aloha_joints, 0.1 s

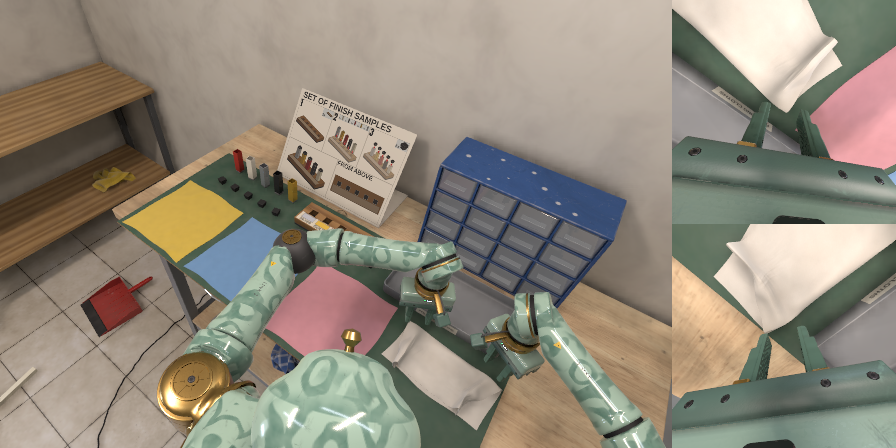R joints 100 28 -84 90 -131 120 52, 534 -128 77, 0 -1 -100, 51 86 -1, 35. L joints 101 19 -84 85 -130 118 57, 530 63 81, 0 0 -100, -51 86 0, 35. Torso joints 273. Base. Camera 9 -47 884, 57 39 -72, 61 -79 5
[1.762, 0.328, -1.469, 1.488, -2.262, 2.063, 0.996, 0.32, 1.745, 0.494, -1.458, 1.571, -2.285, 2.087, 0.905, 0.32, 0.273, 0.000, 0.000, 0.000]

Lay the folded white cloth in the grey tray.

[1.742, 0.311, -1.453, 1.467, -2.291, 2.076, 1.148, 0.32, 1.722, 0.484, -1.437, 1.564, -2.312, 2.103, 1.063, 0.32, 0.273, 0.000, 0.000, 0.000]
